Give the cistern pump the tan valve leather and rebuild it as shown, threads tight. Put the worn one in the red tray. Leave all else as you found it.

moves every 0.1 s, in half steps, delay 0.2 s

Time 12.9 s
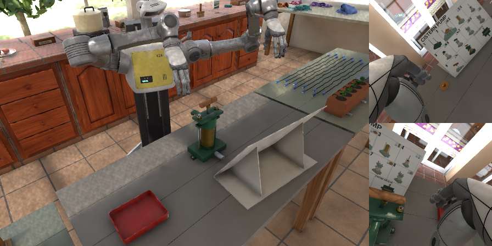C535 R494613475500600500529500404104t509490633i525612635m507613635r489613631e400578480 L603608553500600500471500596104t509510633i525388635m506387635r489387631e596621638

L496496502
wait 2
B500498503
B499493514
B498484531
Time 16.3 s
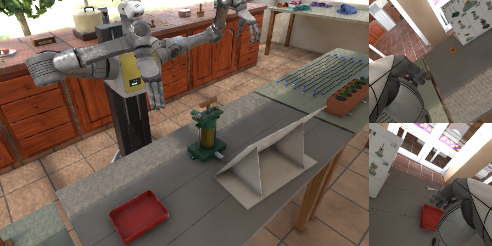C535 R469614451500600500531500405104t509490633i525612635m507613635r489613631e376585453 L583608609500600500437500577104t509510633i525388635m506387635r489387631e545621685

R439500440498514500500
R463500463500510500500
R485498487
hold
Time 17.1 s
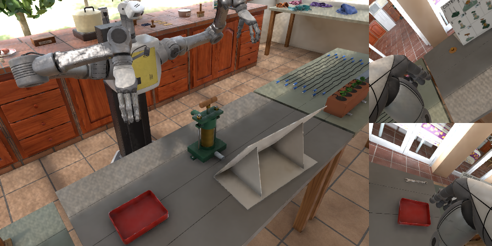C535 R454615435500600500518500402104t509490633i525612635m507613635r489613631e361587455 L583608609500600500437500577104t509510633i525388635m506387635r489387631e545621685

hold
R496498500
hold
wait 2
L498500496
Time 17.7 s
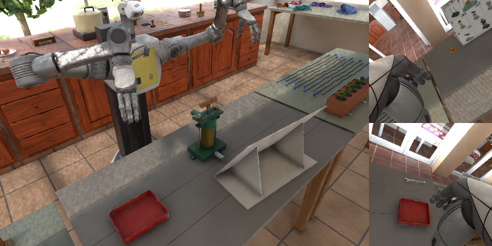C535 R453615435500600500518500402104t509490633i525612635m507613635r489613631e361587456 L583608609500600500437500577104t509510633i525388635m506387635r489387631e545621685

L499502490
L499504484498500502500e511502487
L498506476496502502500e515506483
L500508468496502502500e515506483
L501510462498502504500e517502481
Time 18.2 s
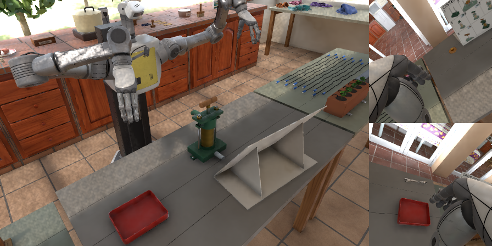C535 R453615435500600500518500402104t509490633i525612635m507613635r489613631e361587455 L583609607499600500437500577104t509510633i525388635m506387635r489387631e546621684

L500510454496504504500e520498474
L498510446496504504500e522502472
R496500500 L497512440496504504500e525502466
L495510434494504504500e527500462
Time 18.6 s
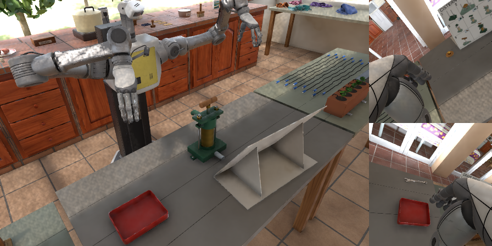C535 R453615435500600500518500402104t509490633i525612635m507613635r489613631e361586455 L584611599496600498438499579104t509510633i525388635m506387635r489387631e549622680

L493510430494504504500e527496460
L490510427496504504500e529494456
L488508421496504502500e529492454
L484508419496504502500e527488454
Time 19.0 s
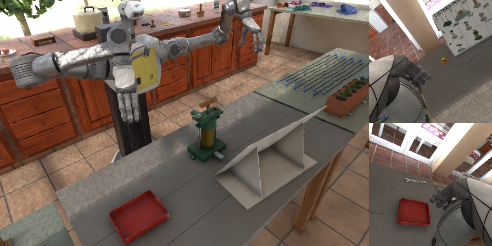C535 R453615435500600500518500402104t509490633i525612635m507613635r489613631e361587456 L583614586493600496440498580104t509510633i525388635m506387635r489387631e554621672

L480508419496504502500e526486450
L478504419498504502500e524480452
L476502420e522472450
L474500424498502500500e520472450
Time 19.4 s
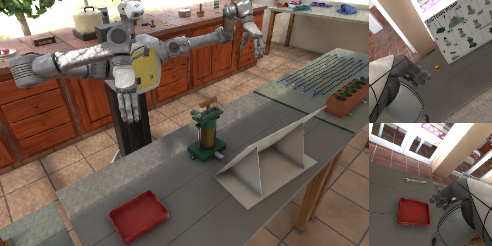C535 R453615435500600500518500402104t509490633i525612635m507613635r489613631e361587456 L580616569490599496443498582104t509510633i525388635m506387635r489387631e560618663

L474500428498502498500e516468453
L475500432500502498500e513462457
L475498438500500498500e509458461
L474496444500500496500e505454463
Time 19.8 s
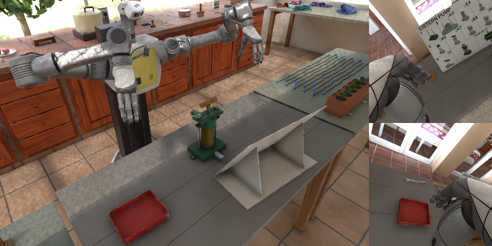C535 R453615435500600500518500402104t509490633i525612635m507613635r489613631e361587456 L576617553490599497444497583104t509510633i525388635m506387635r489387631e564611653

L476496450500498496500e504456468
L479496458500498496500e500456472
L483496463500496496500e498458474
L486496471500496494500e494456478
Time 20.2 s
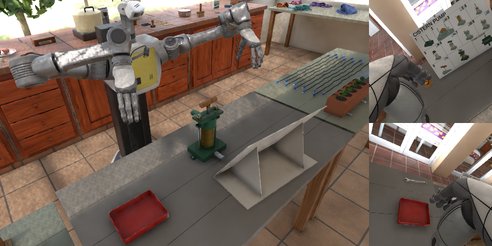C535 R453615435500600500518500402104t509490633i525612635m507613635r489613631e361587456 L571616541492600499444496583104t509510633i525388635m506387635r489387631e565602645

L488494477502496494500e493456483
L490492481500496494500e491458485
L493494485500494496500e491464489
L493494488500494496500e491466491
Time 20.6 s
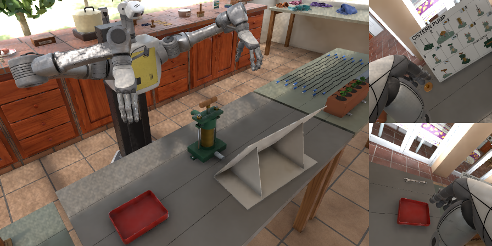C535 R453615434500600500518500402104t509490633i525612635m507613635r489613631e361587456 L569616535495600500441497581104t509510633i525388635m506387635r489387631e564592641

L495494492500494496500e491470493
L498494496500496496500e492474495
L500494498500496498500e494480496
L500494500500496498500e494482496
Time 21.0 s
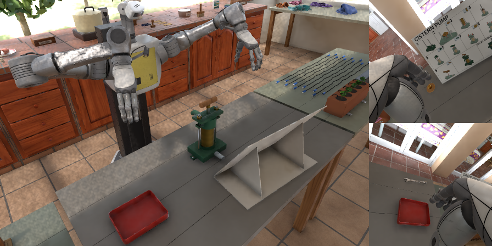C535 R453615434500600500518500402104t509490633i525612635m507613635r489613631e361587456 L568615532498600500438499578104t509510633i525388635m506387635r489387631e561585639

L500496500e496486496
L498496500500498498500e498490496
Le500494496
L498498502
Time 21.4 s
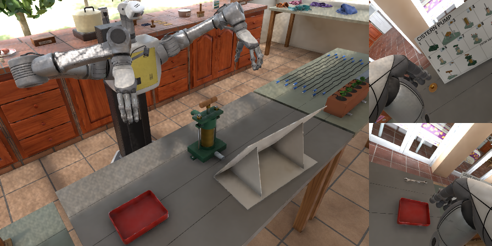C535 R453615435500600500518500402104t509490633i525612635m507613635r489613631e361587456 L568614531499600500436499577104t509510633i525388635m506387635r489387631e560581639

hold
hold
hold
hold
hold
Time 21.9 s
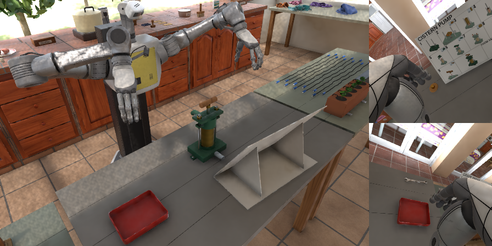C535 R453615435500600500518500402104t509490633i525612635m507613635r489613631e361586456 L568614531500600500436500577104t509510633i525388635m506387635r489387631e560580639

L500498502
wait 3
R529498516500494500500
R563500531500486500500
R587500541498480500500 L500500502
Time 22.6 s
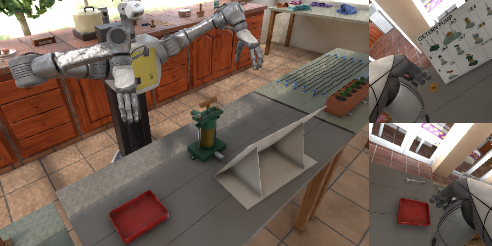C535 R453615435500600500518500402104t509490633i525612635m507613635r489613631e361586456 L569614531500600500436500577104t509510633i525388635m506387635r489387631e560580639

R594500545498478500500
R596500547500478500500e586498493
R596500549500478498500e588496499
R596498547500478498500e586500501
